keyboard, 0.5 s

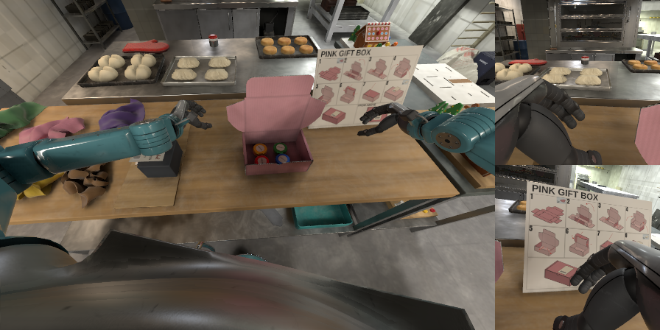R 374 372 399, -44 83 34, 44 -13 89, 44, tips 15 17 124, 21 76 125, 4 76 125. L -142 374 434, 54 71 46, 47 20 -86, 44, tips 15 -18 124, 21 -76 125, 4 -76 125. Base. Camera 542, 0 83 55, 100 0 0

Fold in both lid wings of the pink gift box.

R> a25 f1 w65 i4 e14 j14 L> d8 w17 k2 q18 l9
